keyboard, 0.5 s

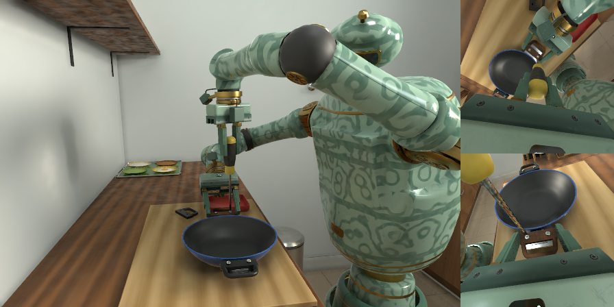R -23 314 786, 13 57 -81, -99 1 -16, 71. L -3 143 779, 1 100 1, 82 -2 57, 29. Base. Camera 384, 0 19 98, 100 1 0

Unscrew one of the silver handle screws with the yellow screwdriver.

R> x10 L> a6 f2 i1 e62 j1 x29
